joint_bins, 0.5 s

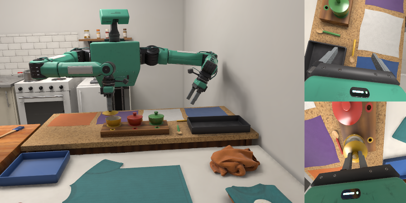R joints 87 26 -89 103 -94 90 -7, 543 -49 129, 1 -1 -100, 99 -10 1, 21. L joints 56 80 -58 105 113 -80 105, 492 407 130, -4 -50 -86, -100 10 -1, 110. Torso joints 658. Base. Camera 1919 -21 503, -96 14 -25, 15 99 -3

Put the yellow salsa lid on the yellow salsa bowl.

128 122 128 124 127 128 130 37 128 128 128 128 128 128 128 255 128 128 128 128
